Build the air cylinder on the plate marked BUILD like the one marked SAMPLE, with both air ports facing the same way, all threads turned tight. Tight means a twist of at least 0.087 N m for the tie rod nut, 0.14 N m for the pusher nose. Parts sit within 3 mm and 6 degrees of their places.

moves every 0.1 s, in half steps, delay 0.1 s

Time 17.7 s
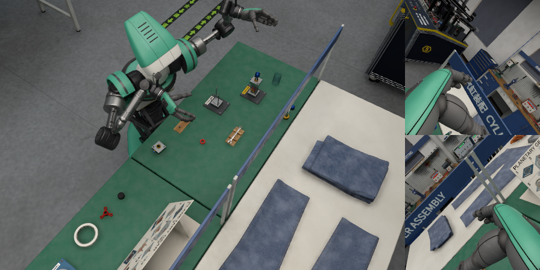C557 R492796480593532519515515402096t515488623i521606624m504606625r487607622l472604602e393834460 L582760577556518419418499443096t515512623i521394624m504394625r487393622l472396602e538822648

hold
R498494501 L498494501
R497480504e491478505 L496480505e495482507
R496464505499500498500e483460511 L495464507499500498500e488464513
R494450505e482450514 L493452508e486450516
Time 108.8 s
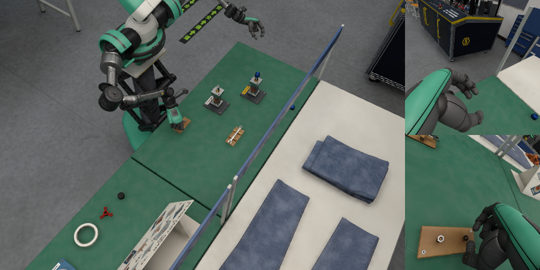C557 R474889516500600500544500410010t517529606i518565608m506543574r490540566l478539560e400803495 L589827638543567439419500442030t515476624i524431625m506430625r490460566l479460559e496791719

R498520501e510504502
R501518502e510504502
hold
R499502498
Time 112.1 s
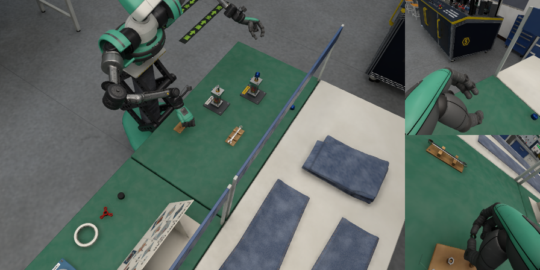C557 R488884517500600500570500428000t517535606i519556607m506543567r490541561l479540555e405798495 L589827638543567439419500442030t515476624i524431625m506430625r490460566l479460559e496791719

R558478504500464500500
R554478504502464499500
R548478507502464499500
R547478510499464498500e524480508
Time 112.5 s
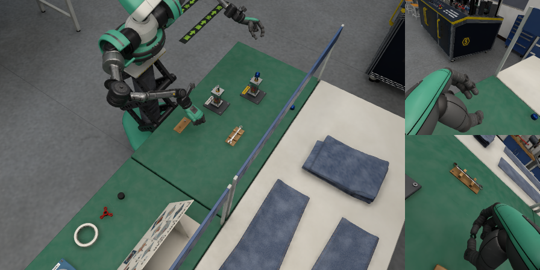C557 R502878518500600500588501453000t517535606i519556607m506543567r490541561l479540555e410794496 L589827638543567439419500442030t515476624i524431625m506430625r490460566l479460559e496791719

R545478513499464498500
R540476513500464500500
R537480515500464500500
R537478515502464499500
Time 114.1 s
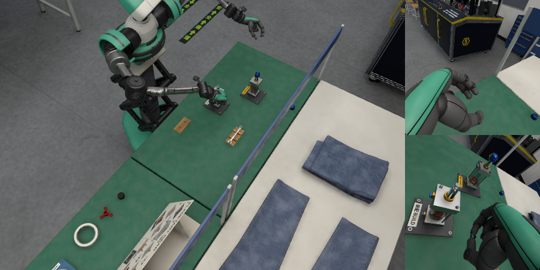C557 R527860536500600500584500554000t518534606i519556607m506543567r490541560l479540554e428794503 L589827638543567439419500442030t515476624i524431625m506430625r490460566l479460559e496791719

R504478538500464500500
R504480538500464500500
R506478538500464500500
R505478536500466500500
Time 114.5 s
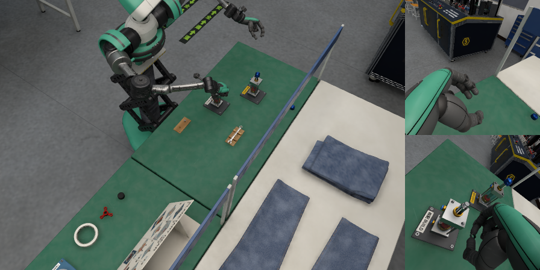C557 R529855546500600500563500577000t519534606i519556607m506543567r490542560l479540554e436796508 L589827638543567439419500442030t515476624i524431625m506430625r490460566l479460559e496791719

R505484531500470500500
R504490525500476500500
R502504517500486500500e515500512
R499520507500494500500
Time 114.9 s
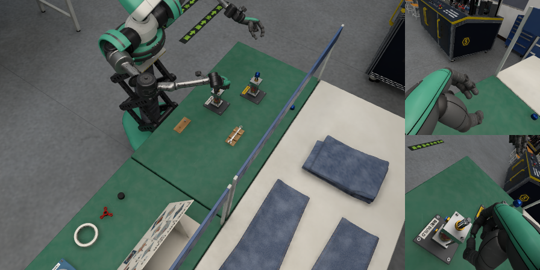C557 R529852551500600500547500588000t519534606i519556607m506543567r490542560l479540554e440797511 L589827638543567439419500442030t515476624i524431625m506430625r490460566l479460559e496791719

R500516500500498500500
Rt499502499
hold
hold
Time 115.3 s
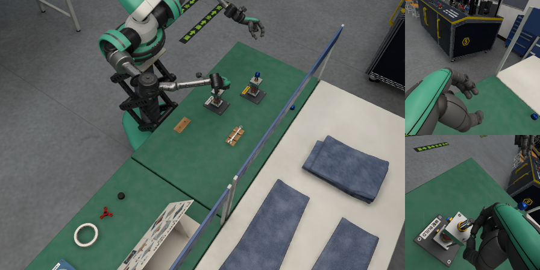C557 R530855552500600500545500590000t518534606i519556607m506543567r490542560l479540554e441798512 L589827638543567439419500442030t515476624i524431625m506430625r490460566l479460559e496791719

R503516501502500499500
R507530501
R507530501501500497500
R504522500
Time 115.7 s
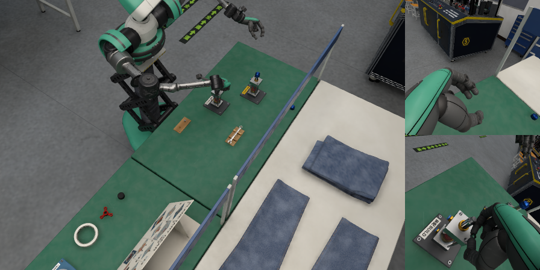C557 R531859552501600501545499590000t518535606i519556607m506543567r490542560l479540554e442801513 L589827638543567439419500442030t515476624i524431625m506430625r490460566l479460559e496791719

R500518500
R500514500
R500508500
hold
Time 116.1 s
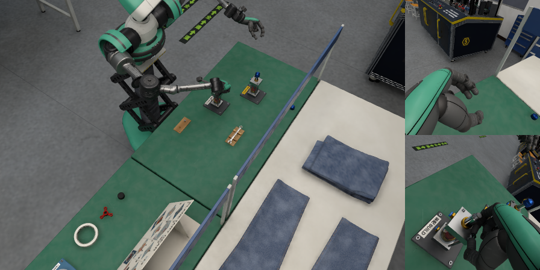C557 R531862552501600501545498589000t518535606i519556607m506543567r490542560l479540554e442802513 L589827638543567439419500442030t515476624i524431625m506430625r490460566l479460559e496791719

hold
R497502499
hold
R499504498
R500506500
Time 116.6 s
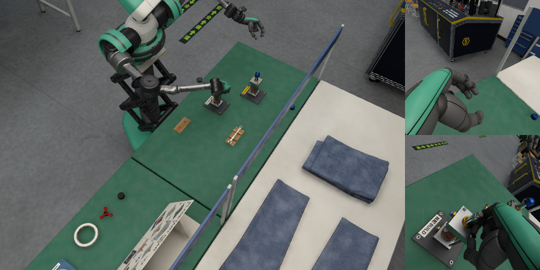C557 R531863552502600501545498589000t518535606i519556607m506543567r490542560l479540554e442803513 L589827638543567439419500442030t515476624i524431625m506430625r490460566l479460559e496791719

R500506500
R500504500
hold
hold
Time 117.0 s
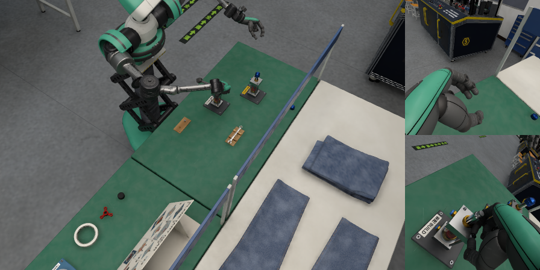C557 R531864552502600501545498589000t518535606i519556607m506543567r490542560l479540554e442803513 L589827638543567439419500442030t515476624i524431625m506430625r490460566l479460559e496791719

R499504498501522502500e486488487
R498504496500546500500
R498506496498560501500
R497506495498568501500e478444484
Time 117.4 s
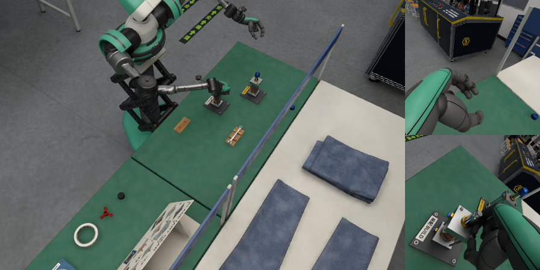C557 R531864552501600500568499574000t517535606i519555606m506543567r490542560l479540554e438799509 L589827638543567439419500442030t515476624i524431625m506430625r490460566l479460559e496791719

R499506494500568500500i499499501
R499506494500566500500
R496506493500562500500
R496506493500556500500
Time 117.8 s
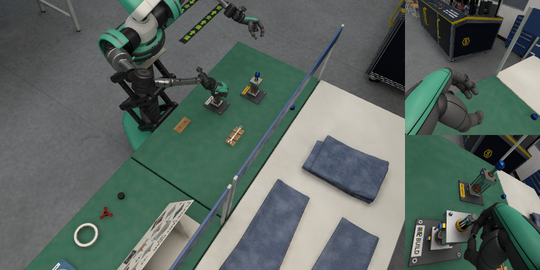C557 R531863552502600500594498534000t517535606i519556607m506543567r490542560l479540554e437784510 L589827638543567439419500442030t515476624i524431625m506430625r490460566l479460559e496791719

R498506492500540500500
hold
hold
R498506496498502501500
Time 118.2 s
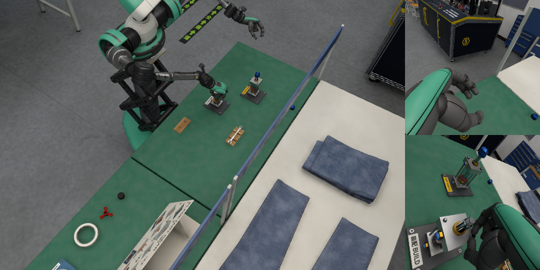C557 R531863552502600500598498517000t518535606i519556607m506543567r490542560l479540554e438779512 L589827638543567439419500442030t515476624i524431625m506430625r490460566l479460559e496791719

R498506496
hold
hold
R498502496499500503500t500501500i500499500
R498496501500500504500t500499500i500501500
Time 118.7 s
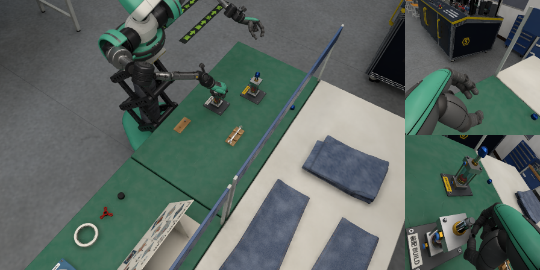C557 R531863552502600500599498517000t518535606i519556607m506543567r490542560l479540554e438779512 L589827638543567439419500442030t515476624i524431625m506430625r490460566l479460559e496791719

R499492503502482504500
R499490503501458502500t500498500i500501500e486542478
R499490503500442500500t500497500i500502499e488578472
R499496503500430500500t500497500i500503500e488606477
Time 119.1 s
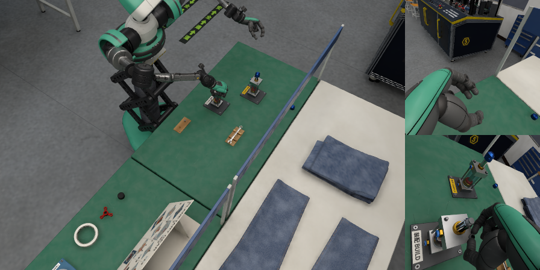C557 R530862552500600500593500536003t518533606i519558607m506543567r490542560l479540554e436787509 L589827638543567439419500442030t515476624i524431625m506430625r490460566l479460559e496791719

R501500502502424499500t500499500i499504500m500500501r500500501l500500501e503612496
R502504499502424499500m500500504r500499503l500499502e520590517
R503506501500424500500m500500505r500498503l501498503
R499508503499442498500i500501500m500500505r500498503l501498503
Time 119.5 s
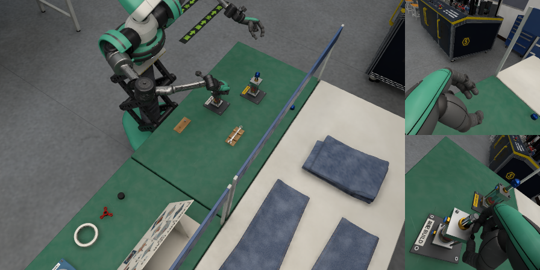C557 R530862552500600500566500575006t518531606i518561607m506543568r490541561l478540555e437804509 L589826638543567440419500442030t515476624i524431625m506430625r490460566l479460559e496791719

R499502503499472498500m500500502r500500502
Rm500500502r500500502
R499500498500500500500l500501501
Rr500500501
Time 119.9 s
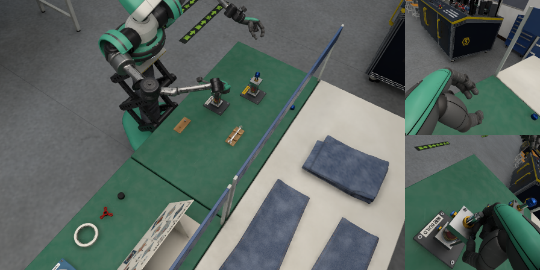C557 R530863552500600500544500590006t518531606i518562607m506543573r490540564l479538558e442807514 L589827638543567439419500442030t515476624i524431625m506430625r490460566l479460559e496791719

hold
Rt500501501i500500501r500500501l500500501
Rt500505500i501496500
R498498501
Ri501495500
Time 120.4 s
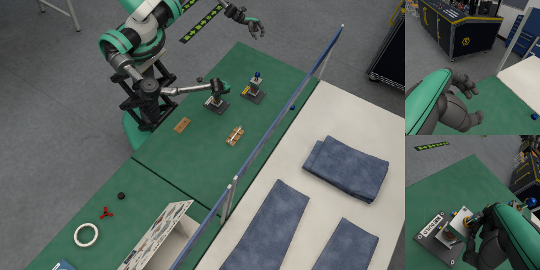C557 R530863552500600500544500590003t518534607i518561608m506543574r490540566l478539560e442807514 L589827638543567439419500442030t515476624i524431625m506430625r490460566l479460559e496791719

Rt500498500i500495500
Ri500495500
Ri500495500
Rt500503498i500497498l501500499
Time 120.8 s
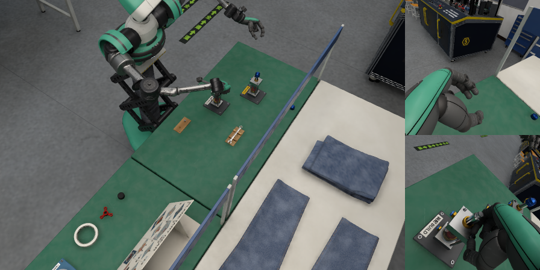C557 R530863552500600501544500590002t518533607i518557608m506543574r490540566l478539560e442807514 L589827638543567439419500442030t515476624i524431625m506430625r490460566l479460559e496791719

Rt501509496i502494495m500500497r500500497l501500498
Rt501513494i502490493l501500497
Rt501509496i502493495m500500497r500500497
R500500500500516500500t501506497i501494496m500500497r500500497l501500497
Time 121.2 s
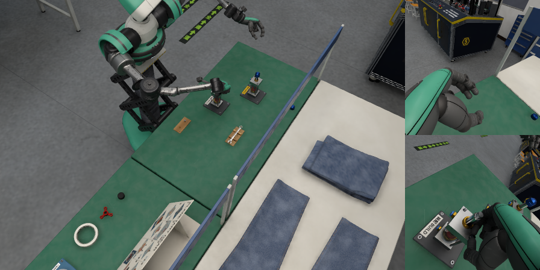C557 R530863552500600500544500590000t518535605i519555607m506543572r490540564l479539558e442807514 L589827638543567439419500442030t515476624i524431625m506430625r490460566l479460559e496791719

R502502499498540501500t501502499i501497498m500500497r500500497
R499502498498558501500m500500497l501501498
R499502498499568498500m500500497r500500497l500500498e470464472
R499502498499572498500t500503499i500495498m500500497l500500498
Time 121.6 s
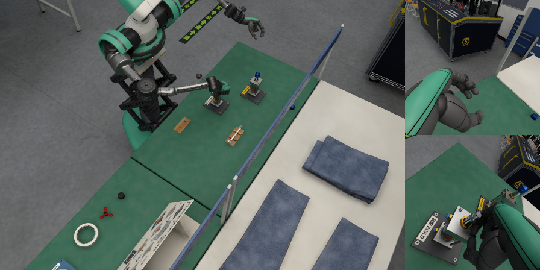C557 R530863552499600499571501571000t518535605i519556607m506543568r490540561l479539555e436803508 L589827638543567439419500442030t515476624i524431625m506430625r490460566l479460559e496791719

R499502498500574500500t500505498m500500497r500501497l500500498
R497502499501576502500t500507497i501493496l500501498e489484492
R498502501500580500500i502492496m500501498e497516499
R499502498500582500500t501509496i502490495r500501499l500501499
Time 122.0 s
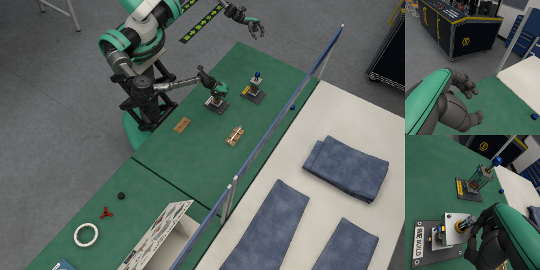C557 R530863552499600500597501523000t517536605i519556607m507543564r490540557l479540552e434799507 L589827638543567439419500442030t515476624i524431625m506430625r490460566l479460559e496791719

R499500498499584498500t502509496m500501499r500501499l500501499
R499502498499582498500t502511496i501489495m500501499
R499502498500578500500r499501499l500501499
R499502498498572501500e543504536
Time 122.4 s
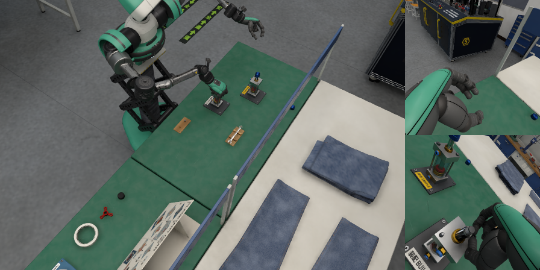C557 R530863552501600500593500463000t517536605i520554607m506545563r490541556l478541551e440801511 L589827638543567439419500442030t515476624i524431625m506430625r490460566l479460559e496791719

R499502498498564501500
R498502496499548503500t502511495i501489493r500502500
R497502495499526503500
hold
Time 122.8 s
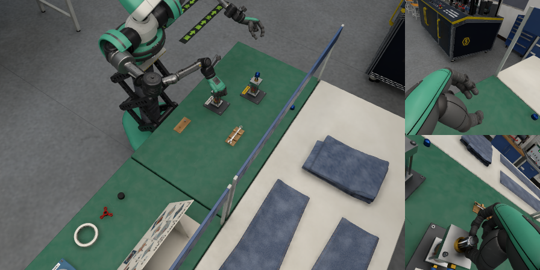C557 R530863553501600500573500432000t516538605i520553607m506545563r490542556l478542551e445801516 L589827638543567439419500442030t515476624i524431625m506430625r490460566l479460559e496791719

hold
R494502492t504509496i502492496
R492500488501498502500t502503498i501497498
R495496489501474502500t500499500i499500500
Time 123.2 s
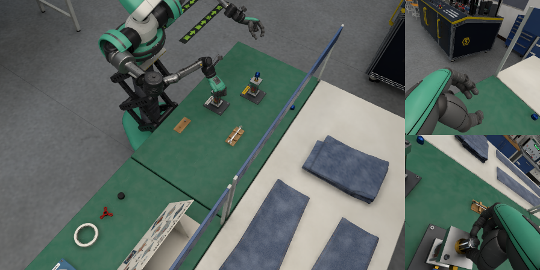C557 R530863553500600500571500430000t517538605i521552607m506545563r490543556l478542550e446801517 L589827638543567439419500442030t515476624i524431625m506430625r490460566l479460559e496791719

R496492493500448500500i497502500e468488467
R497490495500428500500t498498499i499501499e458486461
R497490495501416502500t498498500i500502499e454492463
R498490496501410502500t498495501i499505499m500500501r500499501l500500501e457496468
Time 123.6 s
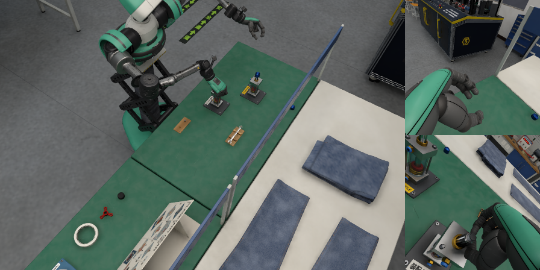C557 R530862552500600500590500457000t517535606i519555608m506545563r490543556l478542550e440800511 L590827638543567439419500442030t515476624i524431625m506430625r490460566l479460559e496791719

R501492497502408499500t500495501i498507498m500499505r500498503l500499503e468496476
R503496501504412498500t501498500i499506499m500499506r500496505l501497504e482496487
R504498500502416499500t502500500i500503500m500500506r500498506l500499504
R504498500502418499500m500500506r500499504l501499503
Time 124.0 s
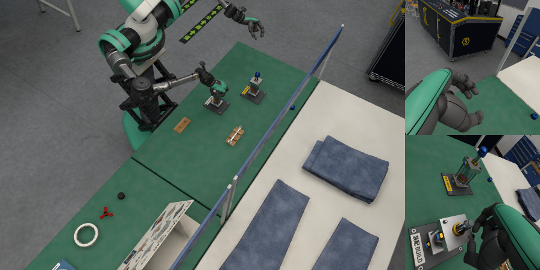C557 R530861552499600499597501522008t516531606i518563607m506544567r490541559l478540553e434799506 L589827637543567439419500442030t515476624i524431625m506430625r490460566l479460559e496791719

R503500501502418499500t501500500m500500505r500499503
R501504502502420499500i500499500m500499504r500500502l501500502
R500508500502426499500r500500502l500500502
R500508500502440499500
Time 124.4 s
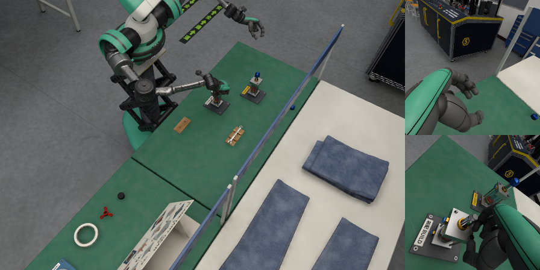C557 R530862552500600499567501574007t517531606i518563607m507544573r490539564l479539556e437806510 L589827638543567439419500442030t515476624i524431625m506430625r490460566l479460559e496791719

R500504500500468500500r500500502l500500502
R500500500
hold
R498500501500500500500
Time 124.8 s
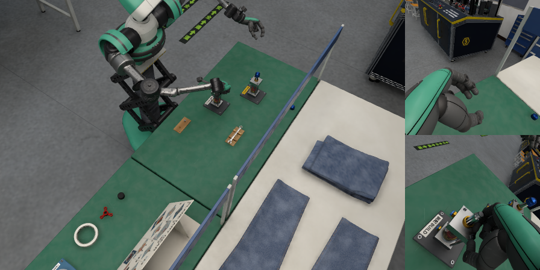C557 R531863552500600500545500589006t517531606i518563607m507543574r490540566l478539559e442809514 L589827638543567439419500442030t515476624i524431625m506430625r490460566l479460559e496791719

R500500500t500504500i500496500
Rt500505500
Ri500495500
Rt500498500i500495500
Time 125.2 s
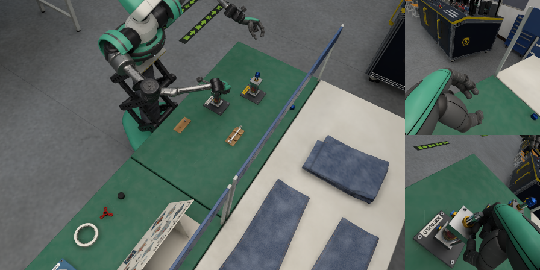C557 R531863552500600500545500590003t517534607i518560608m507543574r490540566l478539559e442809514 L589827638543567439419500442030t515476624i524431625m506430625r490460566l479460559e496791719

Ri500495500
Ri500495500
Rt501503498i501497498r500500499
Rt501507497i501495496m500500497r500500497l501500498
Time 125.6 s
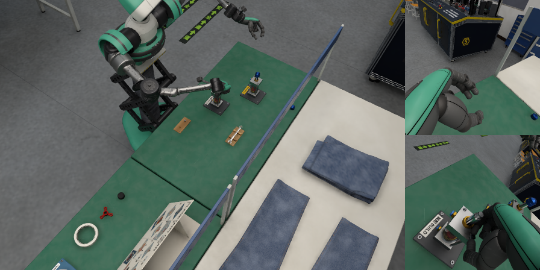C557 R531863552500600500545500590002t517532607i519555608m507543574r490540566l478539559e442809514 L589827638543567439419500442030t515476624i524431625m506430625r490460566l479460559e496791719

R499500498500508500500t501506498i501497497
R499500498500530500500t500506498i501495498m500500497r500500497l501500497e478488480
R499500498500550500500m500500497r500500497
R499500498500564500500m500500497r500500497l500500498
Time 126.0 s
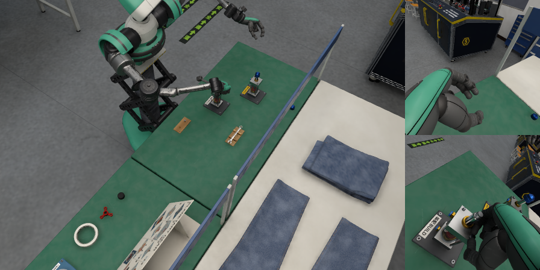C557 R531863552500600500558500582000t517535606i519555607m507543571r490540563l479539556e438807511 L589827638543567439419500442030t515476624i524431625m506430625r490460566l479460559e496791719

R499502498499570498500m500500497r500500497l500500498
R497502499500574500500t501506497i501494497m500500497r500500497l500501498e479454481
R497502499500578500500t501508496i501493496m500500497l500501498e491470491
R497502499500584500500t502509496i501491495m500500497r500501498l500501498
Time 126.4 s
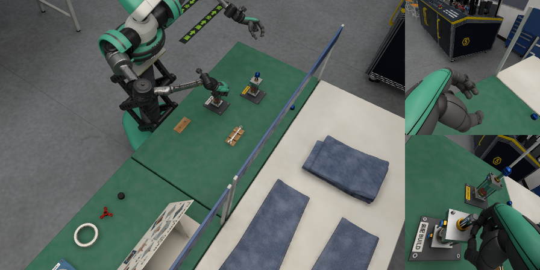C557 R531863552500600500591500542000t517535606i519555608m507543567r490540559l479540554e434800507 L589826638543567439419500442030t515476624i524431625m506430625r490460566l479460559e496791719

R497500499500586500500t502510495i502490494m500500497r500501498l500501498
R496500497500586500500t502511494m500501498
R496500497500584500500i502489494r500501499
R496500497498578501500t502511495m500501499l500501499
